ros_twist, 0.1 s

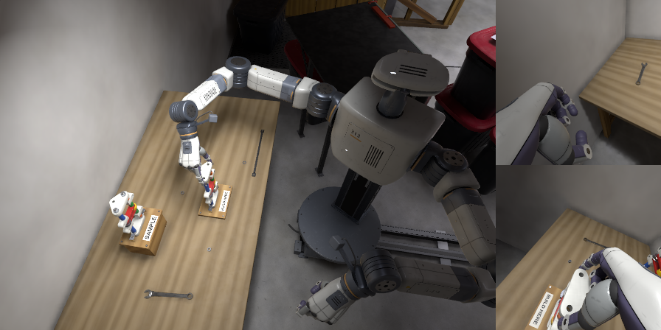R 522 -377 225, -16 25 -95, 84 54 0, 55, tips 15 0 125, 15 93 126, 7 45 63, -10 43 56, -22 42 51. L 632 138 278, 2 -36 -93, -100 4 -4, 14, tips 17 -26 107, 17 -68 108, 6 -43 74, -10 -40 66, -22 -39 60. Base. Camera 840 169 1157, -39 -40 -83, -68 73 -4

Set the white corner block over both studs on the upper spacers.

right_twist: {linear: {x: 0.002, y: 0.000, z: -0.022}, angular: {x: 0.00, y: 0.00, z: 0.00}}
right_gripper: {position: 0.039}
right_thumb: {thumb_x: 0.000, thumb_y: 0.000, thumb_z: 0.000}
right_index: {index_x: 0.000, index_y: 0.000, index_z: 0.000}
right_middle: {middle_x: 0.000, middle_y: 0.000, middle_z: 0.000}
right_ring: {ring_x: 0.000, ring_y: 0.000, ring_z: 0.000}
right_little: {little_x: 0.000, little_y: 0.000, little_z: 0.000}
left_twist: {linear: {x: 0.000, y: 0.000, z: 0.000}, angular: {x: 0.00, y: 0.00, z: 0.00}}
left_gripper: {position: 0.014}
left_thumb: {thumb_x: 0.000, thumb_y: 0.000, thumb_z: 0.000}
left_index: {index_x: 0.000, index_y: 0.000, index_z: 0.000}
left_middle: {middle_x: 0.000, middle_y: 0.000, middle_z: 0.000}
left_ring: {ring_x: 0.000, ring_y: 0.000, ring_z: 0.000}
left_little: {little_x: 0.000, little_y: 0.000, little_z: 0.000}
cmd_vel: {linear: {x: 0.000, y: 0.000}, angular: {z: 0.00}}
